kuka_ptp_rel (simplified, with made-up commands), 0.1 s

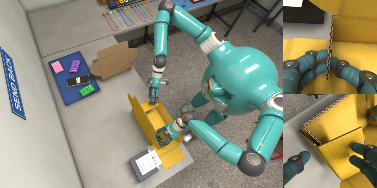R joints 131 85 -121 127 81 -27 10, 488 -167 91, 41 44 -80, 32 75 57, 64, tips 0 -41 145, 12 41 146, -12 39 147. L joints 107 46 -94 110 -135 72 11, 568 53 25, 65 -1 -76, -1 -100 1, 0, tips 0 5 143, 12 -8 146, -12 -9 146. Torso joints 432. Base. Camera 794 163 956, -28 -40 -88, -87 50 5

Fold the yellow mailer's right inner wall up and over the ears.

R: PTP_REL {A1 0.41, A2 -0.30, A3 0.44, A4 1.25, A5 -2.86, A6 -2.25, A7 5.91}
R: GRIP(73.1)
R: SET_thumb({thumb_x 0.0, thumb_y -1.1, thumb_z 0.0})
R: SET_index({index_x 0.0, index_y 1.9, index_z -0.4})
R: SET_middle({middle_x 0.0, middle_y 2.4, middle_z 0.0})
L: PTP_REL {A1 0.10, A2 0.02, A3 0.04, A4 0.05, A5 0.05, A6 0.07, A7 -0.01}
L: GRIP(0.4)
